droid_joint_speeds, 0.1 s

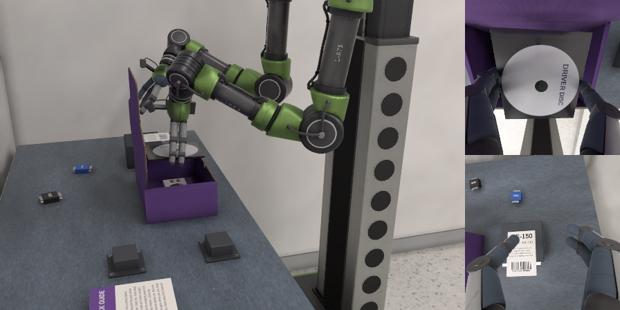R joints 36 -6 122 55 -105 61, 480 -340 164, 61 0 -79, 0 -100 0, 75, tips 0 -47 146, 12 45 147, -12 45 147. L joints -24 0 117 35 -94 116, 435 0 131, 14 -1 -99, -9 -100 0, 121, tips 0 68 145, 12 -71 146, -12 -70 147. Torso joints 610. Base. Camera 624 1244 594, -25 -90 -36, -96 27 0

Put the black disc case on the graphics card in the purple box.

[0.00, 0.00, 0.00, 0.00, 0.00, 0.00, 0.40, 0.000, 0.000, 0.000, 0.000, 0.000, 0.000, 0.000, 0.000, 0.000, 0.06, -0.02, -0.36, 0.01, 0.28, -0.27, 0.16, 0.000, 0.000, 0.000, 0.000, 0.000, 0.000, 0.000, 0.000, 0.000, -0.001, 0.000, 0.000, 0.00]
